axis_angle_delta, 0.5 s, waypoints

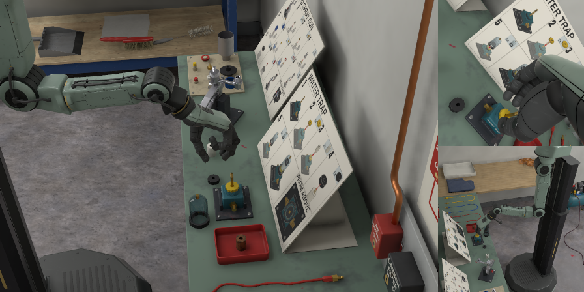R 504 -132 146, 1 -21 -98, 100 6 0, 30, tips 19 32 148, 31 81 150, 8 81 150, -14 48 79. Camera 261 -1350 1226, 16 75 -65, 97 -23 -3

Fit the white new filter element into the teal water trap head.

position: 2.2 16.6 -6.9; rotation: 1.00 0.07 0.07 11.9; thumb: 0.0 0.0 0.0; index: 0.0 0.0 0.0; middle: 0.0 0.0 0.0; ring: 0.0 0.0 0.0
